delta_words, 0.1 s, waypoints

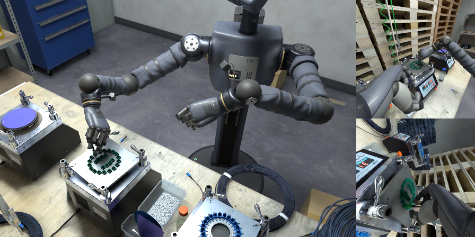R -281 734 688, -34 80 -49, 75 -9 -66, 10, tips 15 30 124, 15 64 126, 7 45 71, -10 42 62, -21 39 57. L 35 627 730, -40 80 46, 84 12 52, 18, tips 17 -24 107, 17 -70 108, 7 -44 74, -10 -40 66, -21 -39 60. Camera 1024, 1 66 75, 100 -1 0

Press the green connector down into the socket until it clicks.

R up 5 away 1 tipaway 0 open 1t500500500i500500500m500500501r500500501l501500501 L left 1 away 1 close 1t500500500i500500500m500500499r500499499l500500500
